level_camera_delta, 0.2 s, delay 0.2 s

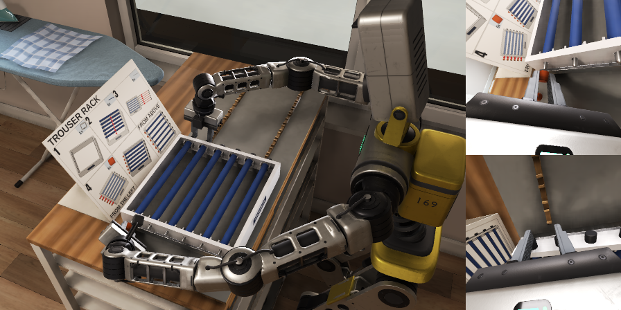R -114 1007 1111, -10 99 4, 91 11 -40, 42. L -298 1006 749, -12 52 85, 70 65 -30, 17. Base. Camera 1063, -1 70 71, 100 2 0

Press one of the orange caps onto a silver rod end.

R499500497499500500500 L504500509500500500483 B500500500
